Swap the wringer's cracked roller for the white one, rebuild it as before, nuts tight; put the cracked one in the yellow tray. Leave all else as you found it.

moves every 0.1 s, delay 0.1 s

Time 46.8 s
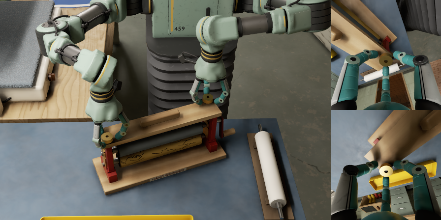C543 R459735478500600500557500418040t500472646i524514647m476514646e420693535 L531735520500600500503500600039t500527646i524486647m476486646e600670536

R501499501500549500500t500502500i498499500m501499500 L501499501500549500500t500495500i495502500m504502500
R501499501500528500500t500504500i496498500m503498500 L501499501500528500500t500495500i497501500
R501499501500511500500t500503501i497499501 L501498501500511500500t500499500i499501499m503501499
Rt500504501i497498501 Lt500498498i494504497m508504497
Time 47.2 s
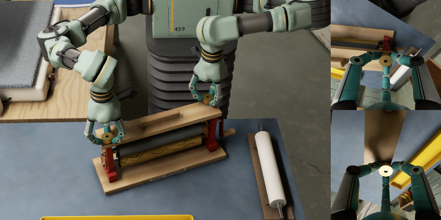C543 R460736478500600500507500400030t500478646i520512646m480512646e421697534 L531735520500600500554500584029t500522647i519489647m480489647e600669536

Rt500501500i498499500m501500500 Lt500494497i490506495m512506495
Rt500506497i492495496m507496497 Lt500492497i489507495m513507494
Rt500511494i486492492m513493493 L501499502500500500500t500493497
Rt500513494i484490491m515491492
hold
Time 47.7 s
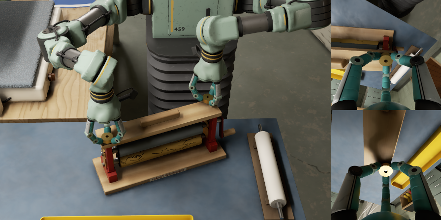C543 R460736478500600500506500400026t500479646i518511646m482511646e421697534 L531736520500600500555500583026t500521646i518489646m482490646e600669536

hold
L501499503
Rt500510496i488492494m511493495
Rt500508496i491493495m508494496 Li489507495m513507494
Lt500492497i487508494m514508493
Lt500491496i486509492m516509491
Rt500508497 Lt500490496i485510492m517509491
R501497503500488500500 L501499503500488500500
R501497503500466500500 L501499503500466500500
R501498503500445500500 L501499503500445500500
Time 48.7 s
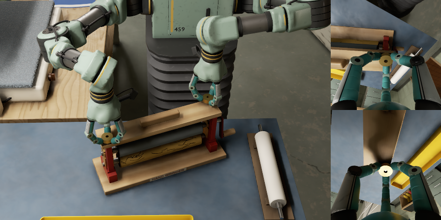C543 R460736477500600500508500400026t500479646i518510646m482510645e421697534 L531736520500600499553500585025t500521645i518490646m482490646e600669536

R501498503500434500500 L502499503500434500500
R501498503500431500500 L502499503500430500500
R501498503500430500500t500510496i489491494m510494495 L501499503500429500500
R501497503499430500500t500511495i488490493m512493494 L501499503500429501500i484508492m515511492e501513495
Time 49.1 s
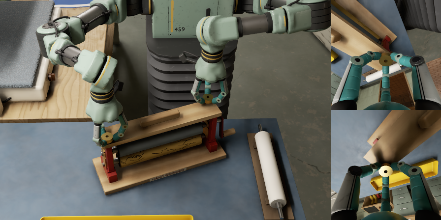C543 R460736478500600500570500429026t500479646i518511646m481510645e420693535 L532736520500600500488501599025t500521645i518490646m483490646e600670536

R501498502499430500500t500512494i487489492m514492493 L501499502500429501500
R501497502500430500500 L501499502500430501500
R501497502500430500500t500512495 L501499502500430500500
R501497502500431500500 L501499502500430500500
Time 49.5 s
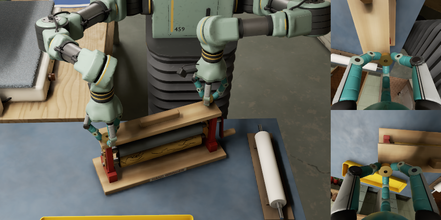C543 R460736478500600500600500504025t500480646i517511646m481510645e420689536 L532736520500600500418500557025t500521645i518490646m482491646e601673535

R501498502500431500500 L501499502500430500500
R501497502500431500500 L501499502500430500500
R501497502500430500500 L501499501500430500500
R501497502500430500500 L501499501500430500500
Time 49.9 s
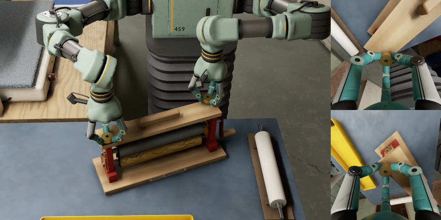C543 R460736478500600500565500576025t500479646i517511646m482510645e420685536 L532736520500600500402500479025t500521646i518490646m482491646e601676534

R501498502499430500500 L501499501500430500500e499515495
R501497502499430500500i488489493 L501499501500430500500
R501497502500430500500 L502499501500430500500
R502498502500430500500 L502499501499430500500
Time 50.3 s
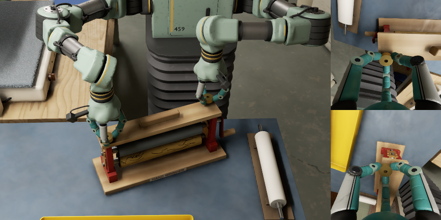C543 R459736478500600500488500599025t500479646i517510646m482510645e420682537 L531735520500600500450500414025t500521646i518490646m482491646e601680532

R502497502500430500500 L502499502499430500500
R502497502500430500500 L502499502500430500500
R502497502500430500500 L502499502500431500500e497518495
R502497502500431500500 L502499502500431500500
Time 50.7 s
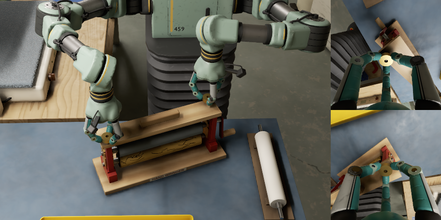C543 R459736478500600500419500558025t500479646i518510646m482510645e421679537 L531735520500600500530500405025t500521646i517490646m482491646e601685531

R502497502499431500500 L502499502500430500500
R502498503499430500500 L503499502500430500500
R502498503500430500500t500513494m512492494 L503499502500430500500
R502497503500430500500 L503499502500430500500
